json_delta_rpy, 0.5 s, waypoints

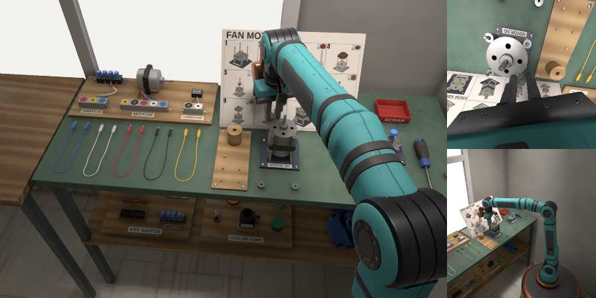R 546 423 132, 0 0 -100, -71 71 0, 20. Camera -212 151 882, 58 33 -75, 49 -87 -1

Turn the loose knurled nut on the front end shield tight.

{"arm": {"position": {"x": 1.8, "y": 1.0, "z": 0.0}, "rotation": {"roll": 0.3, "pitch": -0.2, "yaw": -73.1}, "grip": 0.00}}
